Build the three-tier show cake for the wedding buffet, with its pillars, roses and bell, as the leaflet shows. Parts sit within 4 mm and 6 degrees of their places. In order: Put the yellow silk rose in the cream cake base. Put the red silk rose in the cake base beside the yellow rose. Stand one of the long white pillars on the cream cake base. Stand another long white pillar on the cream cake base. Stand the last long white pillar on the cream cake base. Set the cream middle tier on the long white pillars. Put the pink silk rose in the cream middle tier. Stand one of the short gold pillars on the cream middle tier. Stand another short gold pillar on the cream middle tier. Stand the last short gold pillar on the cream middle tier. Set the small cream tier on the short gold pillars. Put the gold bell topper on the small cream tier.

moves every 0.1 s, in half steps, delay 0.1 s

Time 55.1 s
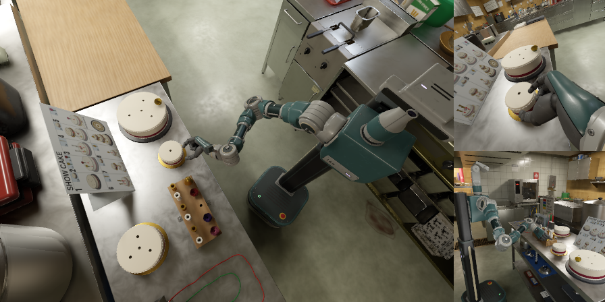C566 R476720340423559476470500595028t515517625i515576625m507543574r490540566l479539559e555714396

R543504404498490501500e516558417
R541504405500490500500e528560406
R538506404500490500500e538558399
R530510410498492501500e526538416
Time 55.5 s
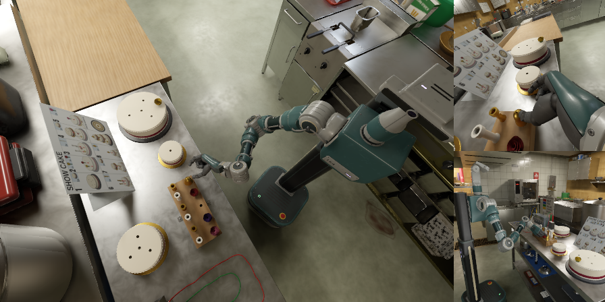C566 R484721322425559471464500593028t515517625i515576625m507543574r490540566l479539559e558724381

R519510424498492501500
R505512446500492500500
R492512470500494500500
R489508487
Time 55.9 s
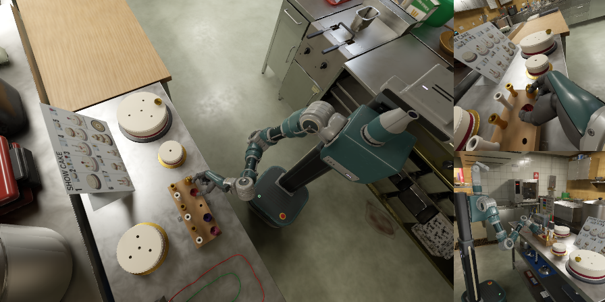C566 R488723305426559466459500591028t515517625i515576625m507543574r490540566l479539559e561730367

hold
R500500500
hold
hold
R503498501
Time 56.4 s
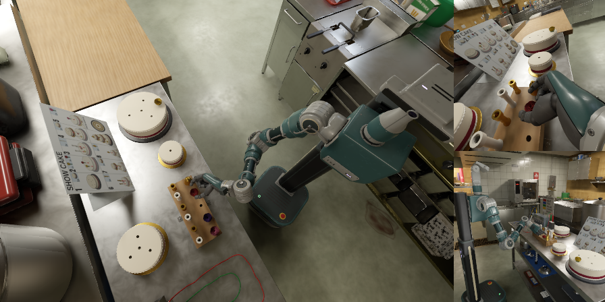C566 R486725303427559465458501591028t515517625i515576625m507543574r490540566l479539559e561730366

R503500501
R501512502
R501526502501500502500
R502534504
R503534501
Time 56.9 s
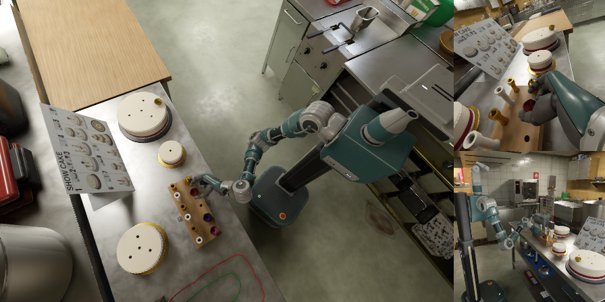C566 R486729303427558465458500591028t515517625i515576625m507543574r490540566l479539559e563730367

R503528501e503500510
R502518499
R503510501
hold
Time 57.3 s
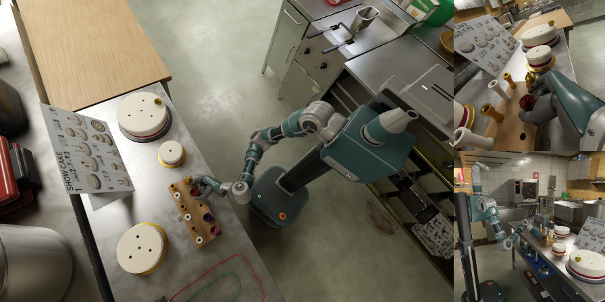C566 R486734303427558466458500591028t515517625i515576625m507543574r490540566l479539559e563730368

hold
Rt500504500i500497500
Rt500506500i500495500
hold
Rt500505500i500495500
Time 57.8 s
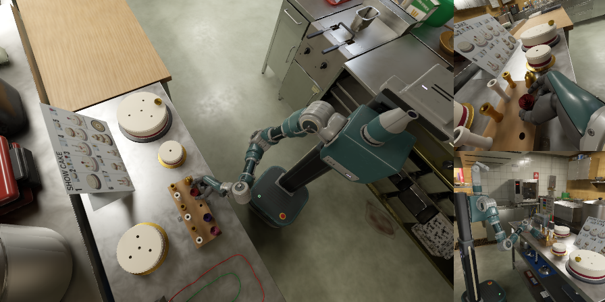C566 R486734303427558465458500591024t515520625i515574625m507543574r490540566l479539559e564730369

Rt500500499i500495500
Rt500499500i500495500
Rt500503499i501498499
Rt500509499i501496499m500500498r500500498l500500499
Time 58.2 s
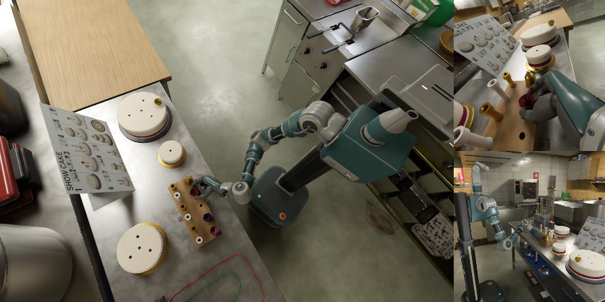C566 R486734303427558465458500591021t515521625i515569626m507543574r490540566l479539559e564730369

R502494499m500500497r500500497l500500497
R502476499
R503456501t500506499i500495499m500500497r500500497
R501438502t500505499m500500497r500500497l501501498
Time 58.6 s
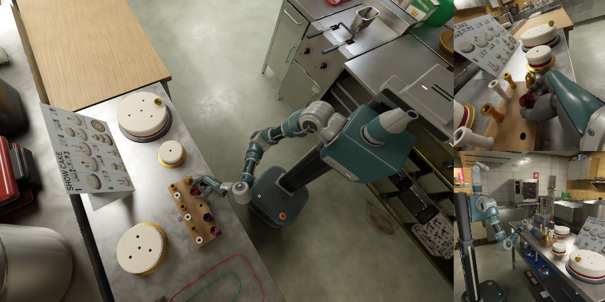C566 R486732303427559465458500591017t515524624i515570625m507543572r490540563l479539557e563730368

R496428500m500500497l501501498e470488483
R480434501502504499500e461484479
R464446504502506499500t501504499m500500498r500501498l500501498
R454460515500508500500
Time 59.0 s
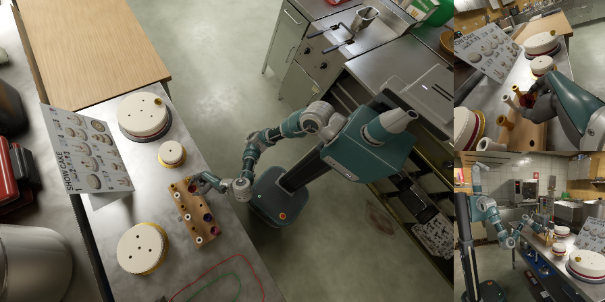C566 R483719304426559467459500591016t515525624i515570625m507543568r490540561l479540555e557728364

R449468533499510503500
R445474557499512503500e474482519
R442480577500514500500e476480534
R440486587500514500500e482480540
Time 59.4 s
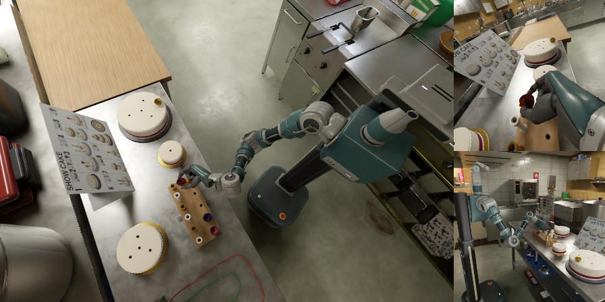C566 R470711313424559473467500594016t516525624i515569625m507543567r490541559l479541553e550723366

R441490590500514500500e486482540
R445492593501514502500e490484540
R447492592501514502500e491482537
R448494594500514500500e490482534
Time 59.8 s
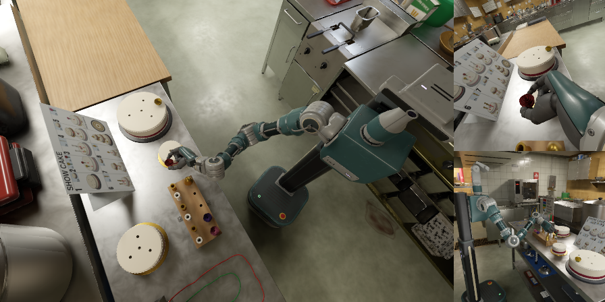C566 R456710333421559481476500597016t516525624i515569625m507543567r490541559l479541553e547720374

R448494594500514500500e488480530
R448494594501514502500e487480528
R447494592501514502500e485478525
R447494592500514500500e481476520
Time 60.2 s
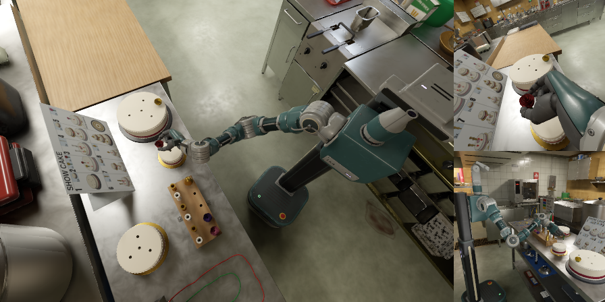C566 R444709354420559490487499599016t516525624i515569625m507543567r490541559l479541553e545715380

R447492592500514500500e479474517
R448494594501514502500e478472515
R448494594501514502500e475468512
R448494594500514500500e471466509
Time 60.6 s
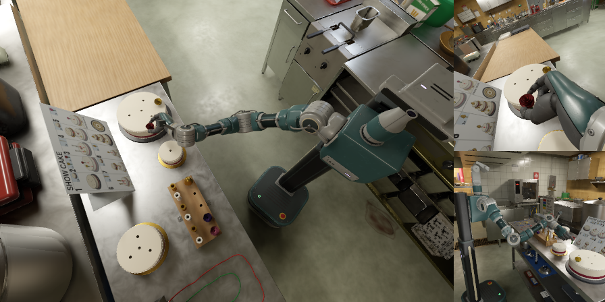C566 R433708372419559497496499600016t516525624i515569625m507543567r490541559l479541553e541711383

R449494591500514500500e467462505
R450492589501514502500e465460501
R453494583501514502500e465458497
R465500566500510500500e471464494
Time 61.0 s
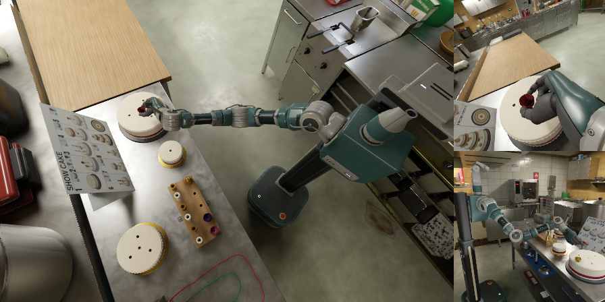C566 R420707393419559505506499600016t516525624i515569625m507543567r490541559l479541553e535703385

R476508547500508500500e479474493
R490520525e488488493
R498526510
R503518501
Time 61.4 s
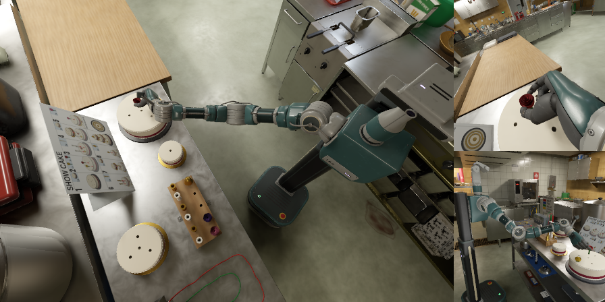C566 R413711404420559510512499599016t516525624i515569625m507543567r490541559l479541553e531698384

hold
R504498498
hold
R504500500
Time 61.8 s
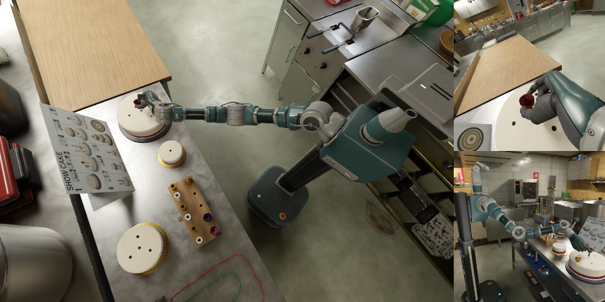C566 R413712404420559510512499599016t516525624i515569625m507543567r490541559l479541553e531698384

R504508498503500501500
R502516495
R502518495
R504518498
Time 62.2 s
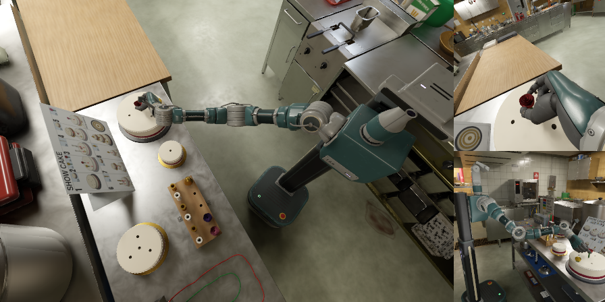C566 R413716403419558511512498599016t516525624i515569625m507543567r490541559l479541553e531699383

R504524500
R504530500
R504530500
R504524500
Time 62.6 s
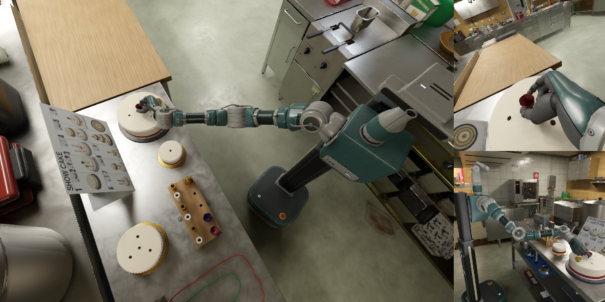C566 R413721403419558511512498599016t516525624i515569625m507543567r490541559l479541553e532700382

R504512500
hold
hold
Rt500503500
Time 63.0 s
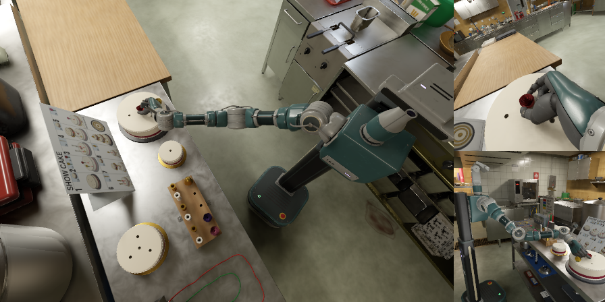C566 R413724403419558511512498599016t516525624i515569625m507543567r490541559l479541553e532701381

Rt500501500i500499500
Rt500499500i500501500
Rt500499500i500502500
Rt500498500i500502500
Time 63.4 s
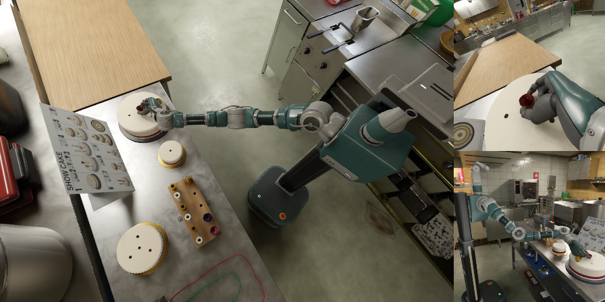C566 R413724403419558511512498599018t515524624i515570625m507543567r490541559l479541553e532701381

Rt500498500i500503500
Rt500495500i500505500m500500501r500500501l500500501
Rt500495500m500500504r500499504l500498503
Rm500500505
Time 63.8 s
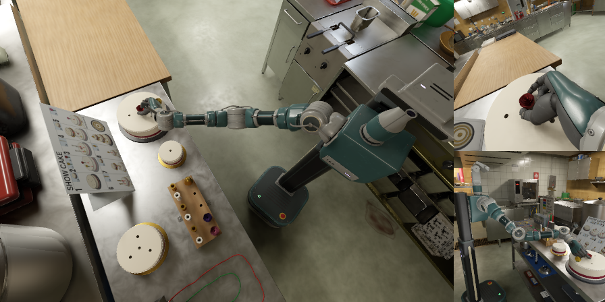C566 R413724403419558511512498599025t515520624i515575625m507543568r491541560l479541554e532701381

Rm499500505r500500504l500498503
R504494500r499500503l501499502
R504478500m500500502l500500502
R504460500t500502500i500498500r500500502l500500503
